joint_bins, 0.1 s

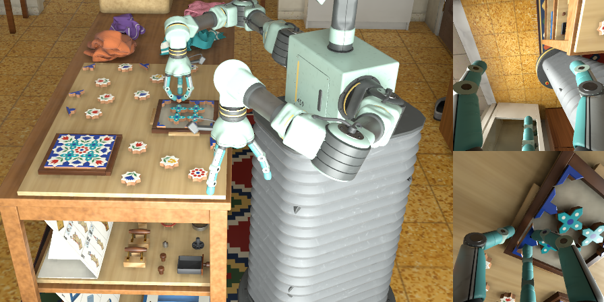R joints 104 99 -106 117 -128 109 99, 292 -523 55, 0 0 -100, 43 90 0, 28, tips 0 -35 146, 14 6 146, -14 6 146. L joints 108 43 -85 113 -115 125 -61, 425 190 225, 0 0 -100, 0 -100 0, 142, tips 0 82 147, 71 -41 147, -71 -41 147. Torso joints 266. Base. Camera 916 1225 1018, -35 -76 -54, -91 41 1

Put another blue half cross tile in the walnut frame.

128 128 128 128 128 128 128 27 128 128 128 128 128 128 128 128 128 128 128 128 128 128 128 128 255 128 128 128 128 128 128 128 128 128 128 128 128 128
